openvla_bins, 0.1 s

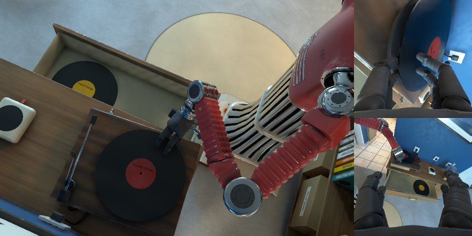R 188 -494 913, -53 85 7, -80 -46 -38, 126, tips 18 -74 147, 18 74 147, -18 74 147, -18 -74 147. L -44 97 1058, -51 73 45, -39 27 -88, 14, tips 18 14 147, 18 -16 147, -18 -16 147, -18 15 147. Camera 1927, 11 -35 -93

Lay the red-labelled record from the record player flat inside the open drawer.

128 128 128 128 128 128 255 128 128 128 128 128 128 128 128 128 128 128 128 129 126 124 128 128 128 22 128 126 128 128 128 128 128 129 128 128 127 128
